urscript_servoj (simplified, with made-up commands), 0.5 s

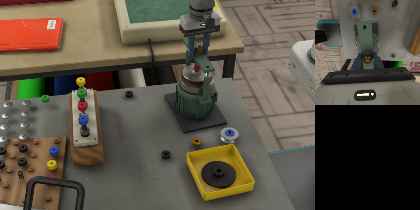R joints -4 19 106 0 54 -92, 551 34 234, 0 0 -100, 100 9 0, 34. Torso joints 488. Base. Camera 920 1184 1020, -16 -75 -64, -98 21 0
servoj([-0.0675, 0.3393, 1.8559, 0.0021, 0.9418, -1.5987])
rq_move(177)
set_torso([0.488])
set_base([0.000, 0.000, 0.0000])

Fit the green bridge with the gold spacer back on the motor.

servoj([-0.0674, 0.3787, 1.8892, 0.0023, 0.8691, -1.5991])
rq_move(255)
